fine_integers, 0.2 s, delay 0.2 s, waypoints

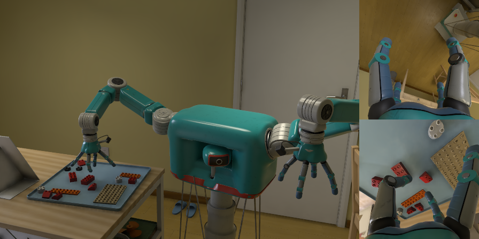R 292 -490 96, 0 1 -100, 88 48 0, 41, tips 0 -28 123, 96 0 108, 0 27 123, -92 0 112. L 386 447 309, 0 0 -100, 0 -100 0, 126, tips 0 73 123, 73 0 123, 0 -73 123, -73 0 123. Base. Camera 1367 672 779, -80 -52 -29, -55 84 0
29207,-49043,9579,-16002,-26979,-58,4128,0,-2755,12305,9623,0,10830,0,2713,12334,-9170,0,11248,38557,44709,30931,31416,1,-20,12610,0,7271,12312,7277,0,12310,0,-7279,12308,-7278,0,12309,0,0,0

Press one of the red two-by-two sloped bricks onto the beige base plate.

31412,-47435,4404,-16005,-26975,-57,4164,0,-2751,12309,9574,0,10873,0,2747,12343,-9609,0,10816,38553,44749,30955,31417,-1,-11,12610,0,7273,12311,7281,0,12308,0,-7280,12308,-7280,0,12308,30,0,-2
